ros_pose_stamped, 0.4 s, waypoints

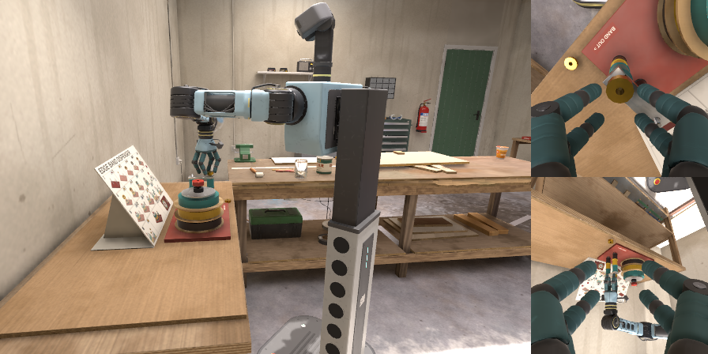R 389 -334 1166, 7 67 -74, -99 11 1, 46, tips 19 -31 131, 19 31 131, -19 30 131, -19 -31 131. L 487 140 1003, 0 1 -100, -1 100 1, 36, tips 19 26 131, 19 -26 131, -19 -25 131, -19 25 131. Base. Camera -480 1018 1322, 58 -77 -26, -80 -60 2
right_pose: {position: {x: 0.3885, y: -0.3342, z: 1.1664}, orientation: {x: -0.622, y: 0.696, z: 0.241, w: 0.266}}
right_gripper: {position: 0.0457}
right_thumb: {thumb_x: 0.0188, thumb_y: -0.0310, thumb_z: 0.1307}
right_index: {index_x: 0.0186, index_y: 0.0309, index_z: 0.1309}
right_middle: {middle_x: -0.0186, middle_y: 0.0305, middle_z: 0.1309}
right_ring: {ring_x: -0.0186, ring_y: -0.0306, ring_z: 0.1311}
left_pose: {position: {x: 0.4867, y: 0.1397, z: 1.0034}, orientation: {x: 0.006, y: -1.000, z: -0.003, w: 0.001}}
left_gripper: {position: 0.0357}
left_thumb: {thumb_x: 0.0188, thumb_y: 0.0257, thumb_z: 0.1306}
left_index: {index_x: 0.0186, index_y: -0.0262, index_z: 0.1307}
left_middle: {middle_x: -0.0186, middle_y: -0.0252, middle_z: 0.1307}
left_ring: {ring_x: -0.0186, ring_y: 0.0253, ring_z: 0.1310}
base: {forward: 0.0000, left: 0.0000, turn_left: 0.000}

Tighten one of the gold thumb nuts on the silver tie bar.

right_pose: {position: {x: 0.3887, y: -0.3341, z: 1.1663}, orientation: {x: -0.622, y: 0.696, z: 0.241, w: 0.265}}
right_gripper: {position: 0.0458}
right_thumb: {thumb_x: 0.0189, thumb_y: -0.0308, thumb_z: 0.1307}
right_index: {index_x: 0.0186, index_y: 0.0308, index_z: 0.1310}
right_middle: {middle_x: -0.0186, middle_y: 0.0302, middle_z: 0.1305}
right_ring: {ring_x: -0.0186, ring_y: -0.0302, ring_z: 0.1302}
left_pose: {position: {x: 0.4857, y: 0.1358, z: 1.0028}, orientation: {x: -0.106, y: -0.994, z: -0.004, w: 0.002}}
left_gripper: {position: 0.0070}
left_thumb: {thumb_x: 0.0188, thumb_y: 0.0070, thumb_z: 0.1250}
left_index: {index_x: 0.0186, index_y: 0.0011, index_z: 0.1210}
left_middle: {middle_x: -0.0186, middle_y: 0.0015, middle_z: 0.1208}
left_ring: {ring_x: -0.0186, ring_y: -0.0023, ring_z: 0.1210}
base: {forward: 0.0001, left: 0.0000, turn_left: -0.001}
